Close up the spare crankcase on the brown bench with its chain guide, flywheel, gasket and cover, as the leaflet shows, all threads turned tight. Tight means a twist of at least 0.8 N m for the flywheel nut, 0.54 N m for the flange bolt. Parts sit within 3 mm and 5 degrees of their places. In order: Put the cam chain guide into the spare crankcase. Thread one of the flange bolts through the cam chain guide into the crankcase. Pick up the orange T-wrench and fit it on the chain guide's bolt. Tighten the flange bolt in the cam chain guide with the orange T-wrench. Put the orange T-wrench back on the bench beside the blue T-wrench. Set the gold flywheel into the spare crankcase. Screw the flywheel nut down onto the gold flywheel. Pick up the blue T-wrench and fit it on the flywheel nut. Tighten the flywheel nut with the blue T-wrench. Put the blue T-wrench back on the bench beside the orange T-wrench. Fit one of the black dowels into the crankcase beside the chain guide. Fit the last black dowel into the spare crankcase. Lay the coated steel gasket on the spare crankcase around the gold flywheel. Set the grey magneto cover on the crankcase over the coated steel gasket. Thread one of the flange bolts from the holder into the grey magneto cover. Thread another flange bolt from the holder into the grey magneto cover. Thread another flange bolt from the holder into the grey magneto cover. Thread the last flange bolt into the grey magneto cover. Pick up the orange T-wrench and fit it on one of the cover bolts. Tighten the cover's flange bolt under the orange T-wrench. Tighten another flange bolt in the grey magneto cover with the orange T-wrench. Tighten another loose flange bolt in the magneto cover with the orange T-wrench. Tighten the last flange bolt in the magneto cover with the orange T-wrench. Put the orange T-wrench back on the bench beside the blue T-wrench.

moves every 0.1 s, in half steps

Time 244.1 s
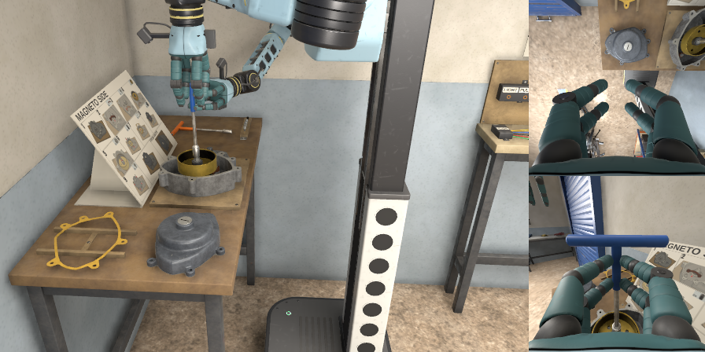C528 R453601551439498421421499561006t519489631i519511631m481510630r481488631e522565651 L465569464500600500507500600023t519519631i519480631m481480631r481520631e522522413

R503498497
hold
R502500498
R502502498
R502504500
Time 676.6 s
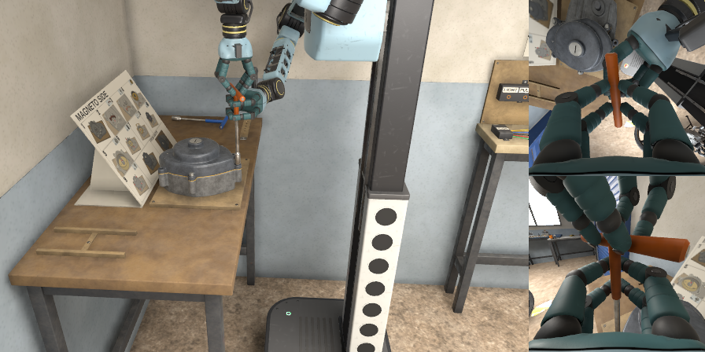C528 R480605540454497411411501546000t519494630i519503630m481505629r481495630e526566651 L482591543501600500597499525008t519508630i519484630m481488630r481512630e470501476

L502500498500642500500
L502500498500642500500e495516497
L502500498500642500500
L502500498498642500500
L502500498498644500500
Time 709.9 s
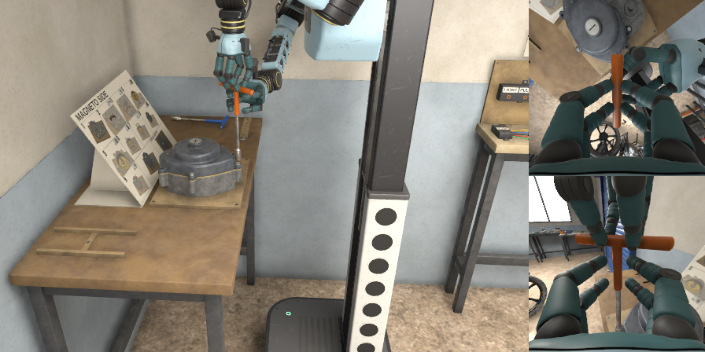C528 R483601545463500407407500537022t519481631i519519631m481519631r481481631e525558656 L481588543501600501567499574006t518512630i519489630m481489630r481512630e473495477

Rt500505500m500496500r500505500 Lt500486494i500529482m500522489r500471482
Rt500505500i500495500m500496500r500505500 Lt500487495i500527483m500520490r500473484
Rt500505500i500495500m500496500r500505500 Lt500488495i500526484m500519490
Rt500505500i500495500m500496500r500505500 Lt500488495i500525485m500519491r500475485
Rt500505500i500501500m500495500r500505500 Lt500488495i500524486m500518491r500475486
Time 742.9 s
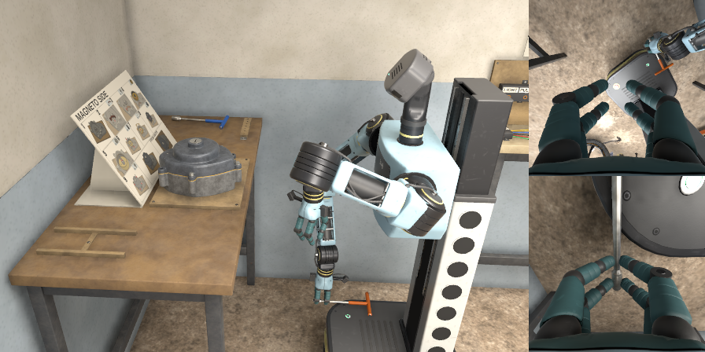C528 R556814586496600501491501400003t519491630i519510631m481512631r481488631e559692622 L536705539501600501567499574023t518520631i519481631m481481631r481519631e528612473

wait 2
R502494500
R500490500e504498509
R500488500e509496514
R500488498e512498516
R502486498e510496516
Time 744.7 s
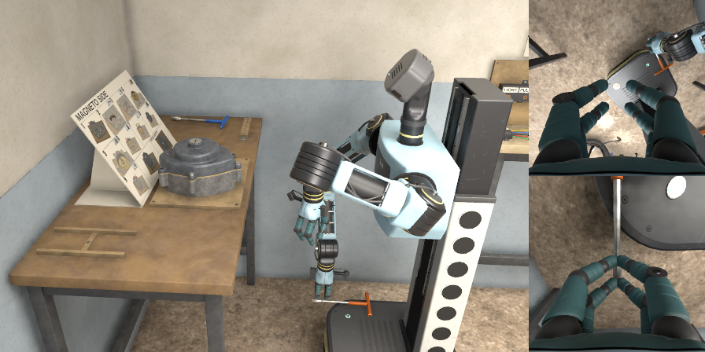C528 R556808586496600501491501400000t519494631i519506632m481507631r481494631e562690629 L536705539501600501567499574023t518520631i519481631m481481631r481519631e528612473

R500498500
R500484500t500501499i500497498m500498498r500502498
R500464500498500500500t500492499i500506499m500506499r500493499
R501448506482500502500t500486500i500514500m500513500r500486500
R503440512462500502500t500487500m500513500r500486500
R502438518446500504500i500510500
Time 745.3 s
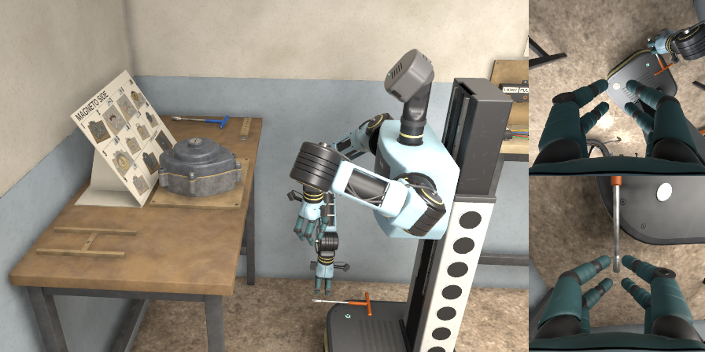C528 R556800587496600492491492401017t519482631i519516631m481516631r481484631e563684637 L536706539501600501567499574023t518520631i519481631m481481631r481519631e528612473

R502436520436498506500
R502434520432498507500m500502500
R500434518432498507500
R500434518432500507500
R498436519432500507500e509466523
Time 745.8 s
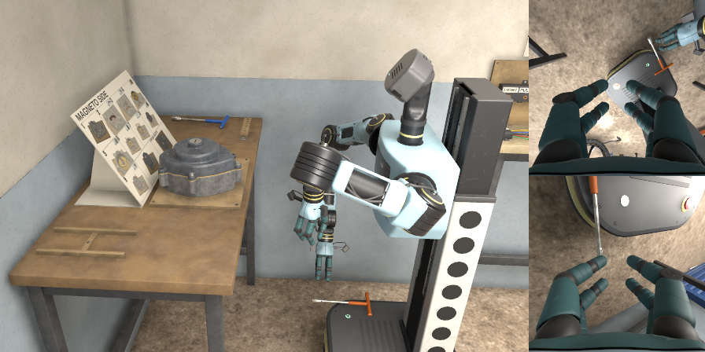C528 R556787590492585448493448415025t519479631i519521631m481521631r481479631e569671650 L536705539501600501567499574023t518520631i519481631m481481631r481519631e528612473

R500436520431500505500e522486518
R502436520431498505500e534504513
R504436520431498505500e534520505
R504438520431498505500e532534497
R504438520431498505500e524544487
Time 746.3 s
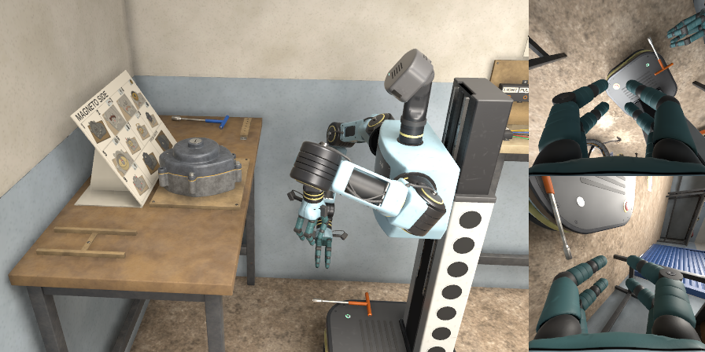C528 R555774593490554417495416446025t519479631i519521631m481521631r481479631e575671653 L536705539501600501567499574023t518520631i519481631m481481631r481519631e528612473

R504438520431498505500e513552477
R504438518432498507500e503558467
R503438516432500507500e499564457
R503454512448500505500
R503472505
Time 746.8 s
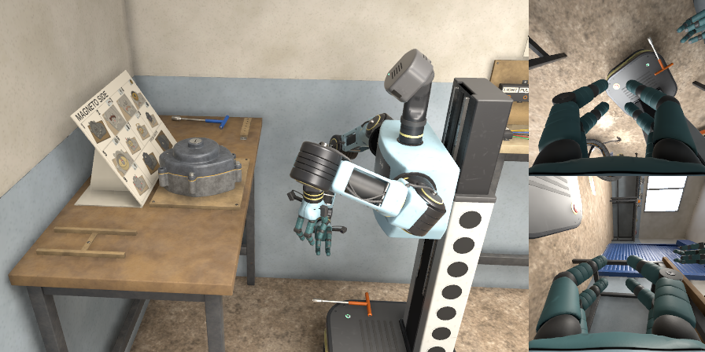C528 R556760597490506401499400494025t519479631i519521631m481521631r481479631e576682647 L536705539501600501567499574023t518520631i519481631m481481631r481519631e528612473

hold
hold
hold
hold
R500502500 L502504498
R500510500e500514498 L502512498e500514500
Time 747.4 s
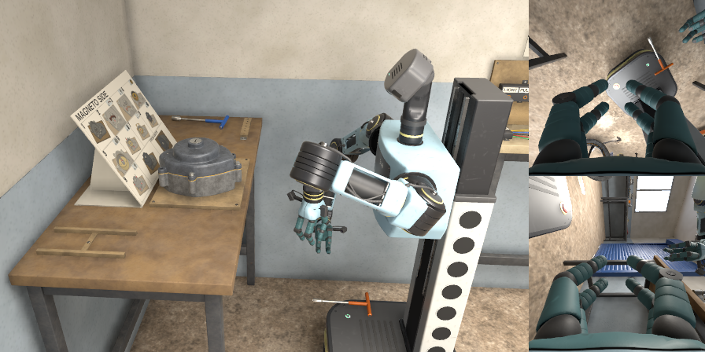C528 R556758597490500401500400500025t519479631i519521631m481521631r481479631e576683646 L536706539501600501567499574023t518520631i519481631m481481631r481519631e528612473

R500522500e500526498 L502522498e500526500
R502536498e500538500 L502534500e500538500
R502546498e500550498 L500546500e500546502
R502556498e500560492 L502558500e499554504
R500558500e500562490 L502558498e498554502
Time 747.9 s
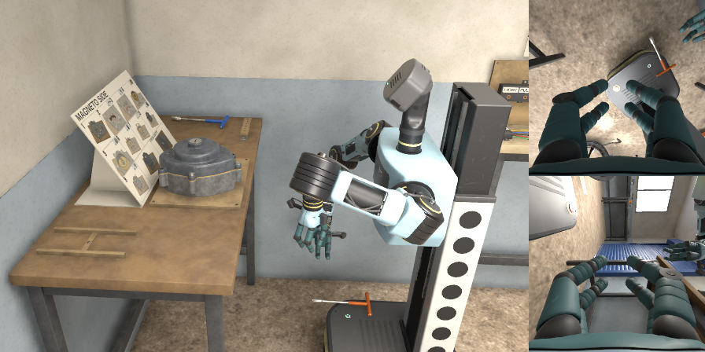C528 R556766597490500401500400500025t519479631i519521631m481521631r481479631e576691645 L536714539501600501567499574023t518520631i519481631m481481631r481519631e528620474

R500554500e498558492 L502554498e498554502
R502550500e499554496 L500550498e500550500
R502546500e500550500 L500548500e500550500
R502548498e500552498 L502548500e500550502
R500548498e500550498 L502548500e500550500
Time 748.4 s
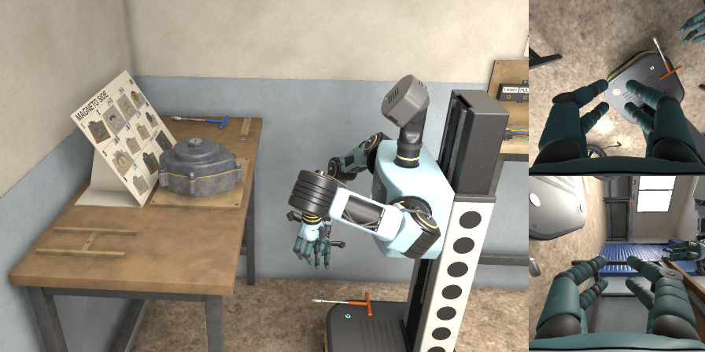C528 R556778597490500401500400500025t519479631i519521631m481521631r481479631e576703644 L536725539501600501567499574023t518520631i519481631m481481631r481519631e528631474

R500548498e500550500 L502548498e500548500
R500546500e500548502 L502546498e502548500
R502546500e500548502 L502546498e502550500
R502548500e500552498 L502548500e500552500
R502548500e500552498 L500550500e500550500
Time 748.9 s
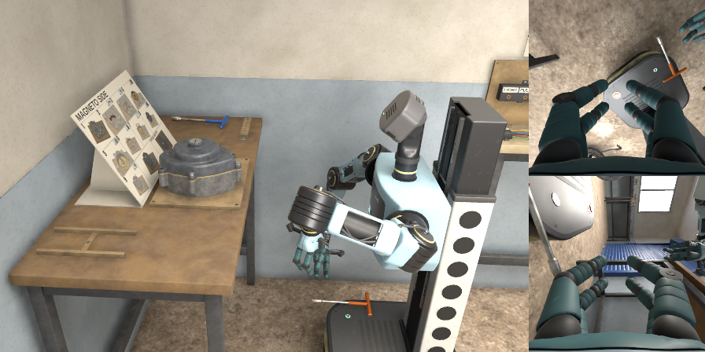C528 R556788597490500401500400500025t519479631i519521631m481521631r481479631e576713644 L536735539501600501567499574023t518520631i519481631m481481631r481519631e528641474

R500548500e500550498 L500548500e500550500
R500546500e500548500 L502546498e500548500
R500544500e500548502 L502544498e500548500
R500546498e500548500 L502546498e500548500
R502548498e500550500 L500548500e500550500
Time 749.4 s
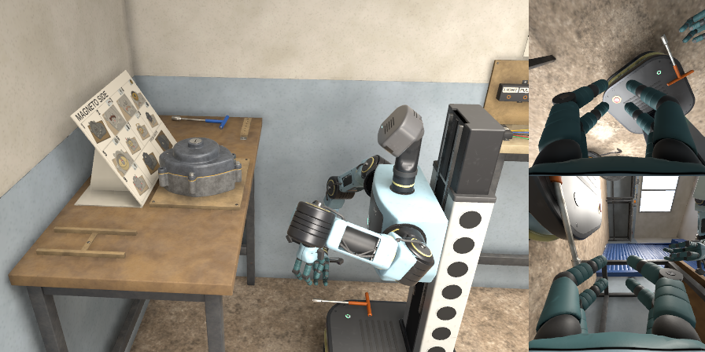C528 R556798597490500401500400500025t519479631i519521631m481521631r481479631e576724644 L536746539501600501567499574023t518520631i519481631m481481631r481519631e528651474

R502548500e498550500 L500548500e500550500
R502548500e498550500 L502548500e500550500
R500548500e500552500 L502550498e500550500
R500548500e500552500 L502548498e500550500
R500546500e500550500 L500548498e500550500
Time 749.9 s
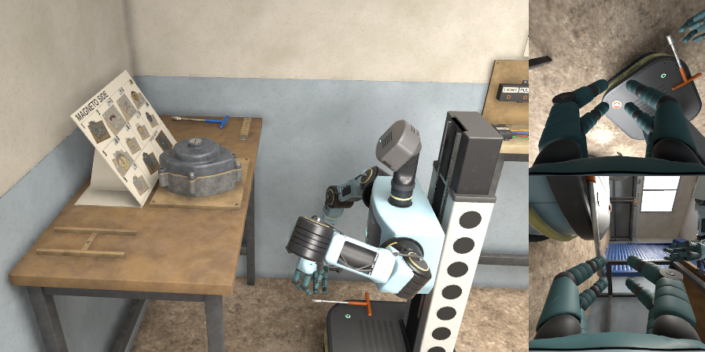C528 R556809597490500401500400500025t519479631i519521631m481521631r481479631e576734644 L536756539501600501567499574023t518520631i519481631m481481631r481519631e528662474

R500542500e499544504 L500542500e502548498
R500534498e501536512 L502534500e503544495
R502522498e500524510 L502522500e503530495
hold
hold
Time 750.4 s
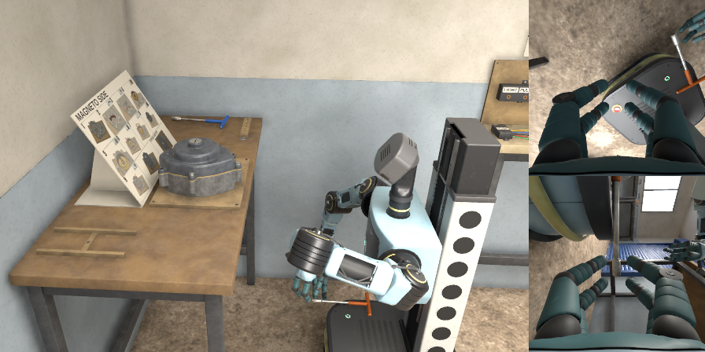C528 R556816597490500401500400500025t519479631i519521631m481521631r481479631e576741646 L536763539501600501567499574023t518520631i519481631m481481631r481519631e528669473

R500500500
hold
hold
R504500491t500501500i500499500m500499500r500501500
R506500482t500503499i500495499m500496499r500505499
R509500476t500501500i500499500m500500501r500500501
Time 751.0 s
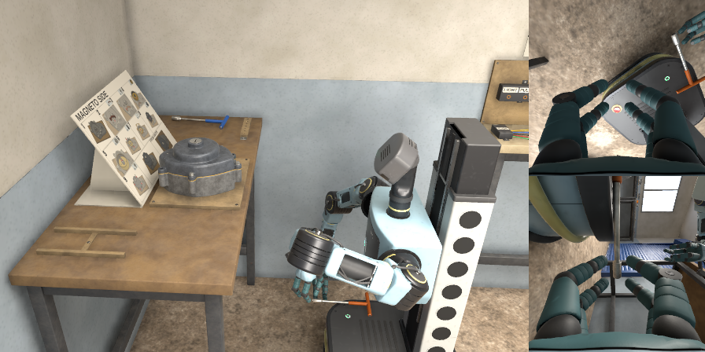C528 R557816595490500401500400500021t519481631i519519631m481519630r481481631e576741646 L536763539501600501567499574023t518520631i519481631m481481631r481519631e528670473

R511500473m500500501r500500501
R509500474
R509498476
R506498478
R502500481
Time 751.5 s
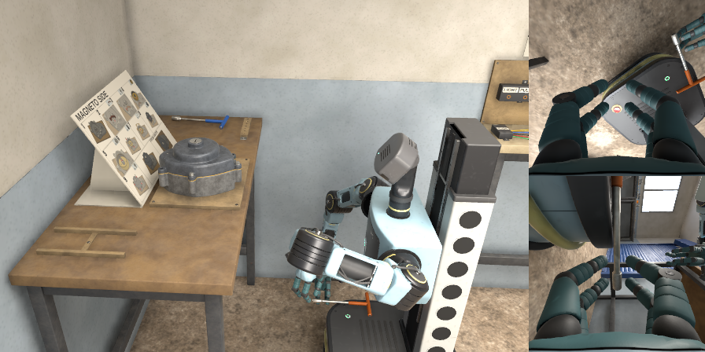C528 R558816590490500401500400500023t519480631i519520631m481520632r481480632e577740646 L536763539501600501567499574023t518520631i519481631m481481631r481519631e528670473

R499500484
R499500486
R500498490
hold
R499500496
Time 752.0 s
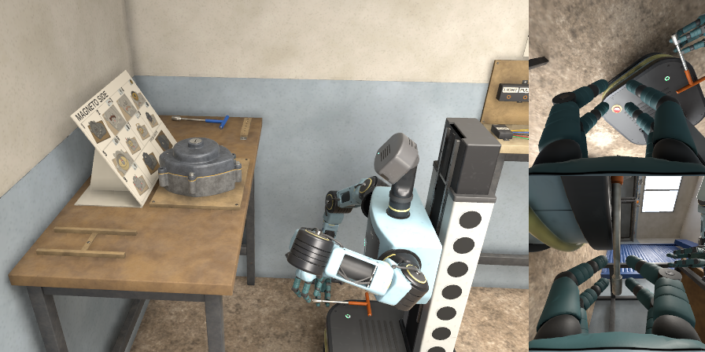C528 R558816588490500401500400500023t519480631i519520631m481520632r481480632e576740646 L536763539501600501567499574023t518520631i519481631m481481631r481519631e528670473

hold
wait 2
R502498500
Rt500505500i500495500m500494499r500506499
hold
R500498498t500505500m500494500r500506500
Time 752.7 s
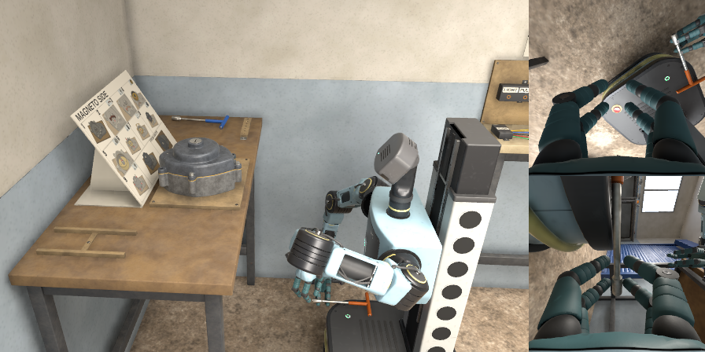C528 R558816588490500401500400500016t519484631i519517631m481516631r481483631e576740646 L536763539501600501567499574023t518520631i519481631m481481631r481519631e528670473

Rt500505500i500495500m500495500r500505500
Rt500505500i500495500m500498500r500505500
Rt500505500i500495500m500500499r500500499
Rt500505500i500495500r500500499
Rt500502499i500496499m500494498r500506498
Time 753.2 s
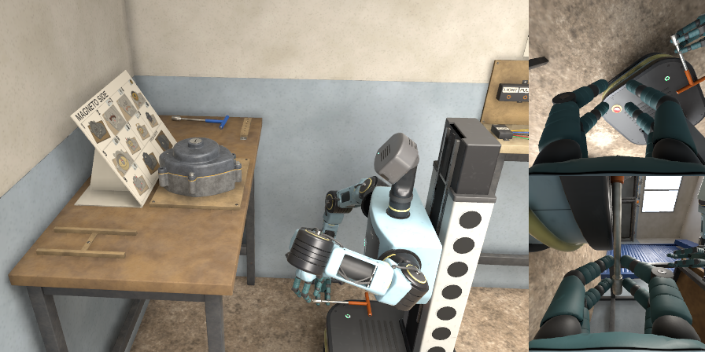C528 R558816588490500401500400500006t519490632i519512632m481515631r481486631e576740646 L536763539501600501567499574023t518520631i519481631m481481631r481519631e528670473

Rt500506497i500490496m500486496r500513496
Rt500510494i500483491m500481492r500518492
Rt500511495i500482491m500481492r500518492
Rt500510495r500518492
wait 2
R502496500
R502494500
R500492500
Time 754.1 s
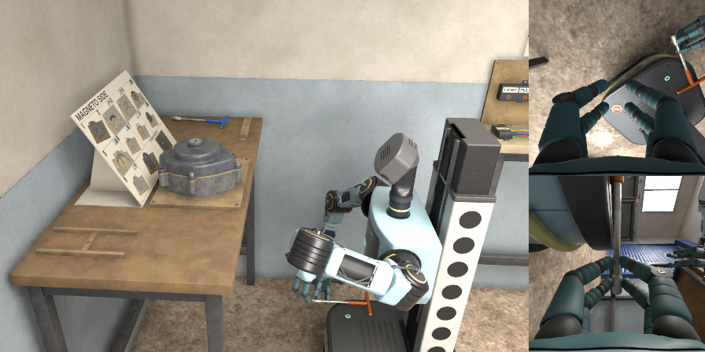C528 R558815587490500401500400500003t519491630i519510631m481513631r481488631e577740646 L536763539501600501567499574023t518520631i519481631m481481631r481519631e528670473

R500490500
R500486500
R502482500
R500478500
R500478500i500486492
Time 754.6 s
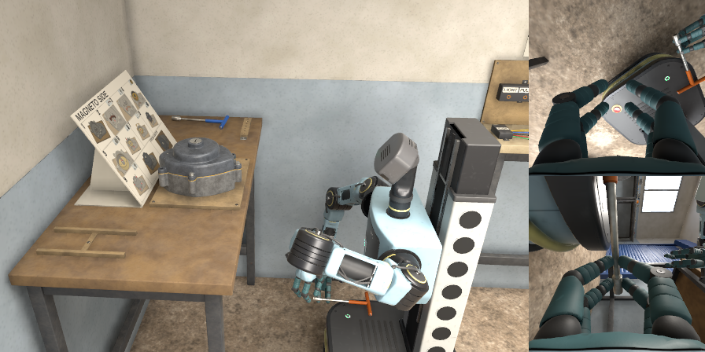C528 R558813587490501401500400499003t518489631i519509630m481513631r481488631e577737648 L536763539501600501567499574023t518520631i519481631m481481631r481519631e528670473

R500484500
Ri500487494
hold
R500498500500500498500
hold
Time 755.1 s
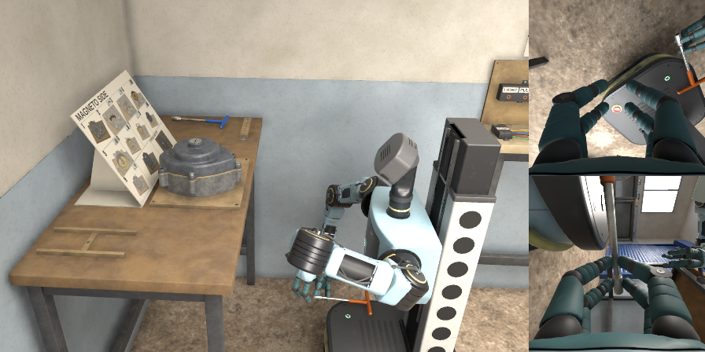C528 R558811588490500401501400499003t518489631i519508630m481514631r481489631e577736650 L536763539501600501567499574023t518520631i519481631m481481631r481519631e528670473

hold
R502496500496500491500
R502494500494500483500
R502490500492500473500
R500486498492500465500
R500484498493498460500
